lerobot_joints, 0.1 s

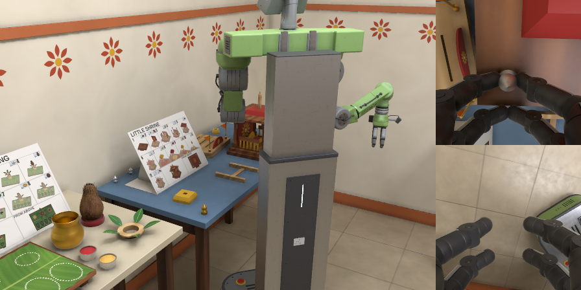R joints 75 -28 86 53 123 144 -98, 182 -565 159, 0 0 -100, -84 54 0, 30, tips 19 -23 147, 18 23 147, -18 23 146, -18 -23 146. L joints -17 21 69 19 49 -127 106, 614 19 240, 10 -9 -99, -73 -69 -1, 11, tips 19 12 147, 18 -15 147, -18 -6 143, -18 6 144. Torso joints 680. Base. Camera -1577 727 895, 90 -26 -34, -27 -96 0
{"right_j1.pos": 74.7, "right_j2.pos": -28.3, "right_j3.pos": 85.7, "right_j4.pos": 53.3, "right_j5.pos": 123.3, "right_j6.pos": 143.6, "right_j7.pos": -98.5, "right_grip.pos": 24, "right_thumb_x.pos": 18.8, "right_thumb_y.pos": -23.0, "right_thumb_z.pos": 146.8, "right_index_x.pos": 18.4, "right_index_y.pos": 22.8, "right_index_z.pos": 146.7, "right_middle_x.pos": -18.4, "right_middle_y.pos": 22.5, "right_middle_z.pos": 146.4, "right_ring_x.pos": -18.4, "right_ring_y.pos": -22.7, "right_ring_z.pos": 146.4, "left_j1.pos": -16.8, "left_j2.pos": 21.4, "left_j3.pos": 68.8, "left_j4.pos": 18.5, "left_j5.pos": 48.8, "left_j6.pos": -127.1, "left_j7.pos": 106.3, "left_grip.pos": 9, "left_thumb_x.pos": 18.8, "left_thumb_y.pos": 12.4, "left_thumb_z.pos": 146.8, "left_index_x.pos": 18.4, "left_index_y.pos": -14.5, "left_index_z.pos": 146.6, "left_middle_x.pos": -18.4, "left_middle_y.pos": -6.4, "left_middle_z.pos": 143.4, "left_ring_x.pos": -18.4, "left_ring_y.pos": 6.0, "left_ring_z.pos": 143.7, "t1.pos": 680.2, "forward.pos": 0.0, "left.pos": 0.0, "turn_left.pos": 0.0}

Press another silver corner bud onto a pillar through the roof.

{"right_j1.pos": 74.7, "right_j2.pos": -28.2, "right_j3.pos": 85.6, "right_j4.pos": 53.3, "right_j5.pos": 123.4, "right_j6.pos": 143.6, "right_j7.pos": -98.4, "right_grip.pos": 24, "right_thumb_x.pos": 18.8, "right_thumb_y.pos": -22.9, "right_thumb_z.pos": 146.8, "right_index_x.pos": 18.4, "right_index_y.pos": 23.3, "right_index_z.pos": 146.7, "right_middle_x.pos": -18.4, "right_middle_y.pos": 22.6, "right_middle_z.pos": 146.4, "right_ring_x.pos": -18.4, "right_ring_y.pos": -22.8, "right_ring_z.pos": 146.3, "left_j1.pos": -16.8, "left_j2.pos": 21.3, "left_j3.pos": 68.8, "left_j4.pos": 18.6, "left_j5.pos": 48.8, "left_j6.pos": -126.9, "left_j7.pos": 106.1, "left_grip.pos": 11, "left_thumb_x.pos": 18.8, "left_thumb_y.pos": 14.8, "left_thumb_z.pos": 146.9, "left_index_x.pos": 18.4, "left_index_y.pos": -17.0, "left_index_z.pos": 146.7, "left_middle_x.pos": -18.4, "left_middle_y.pos": -8.7, "left_middle_z.pos": 143.5, "left_ring_x.pos": -18.4, "left_ring_y.pos": 8.3, "left_ring_z.pos": 143.8, "t1.pos": 680.2, "forward.pos": -0.1, "left.pos": 0.0, "turn_left.pos": 0.0}
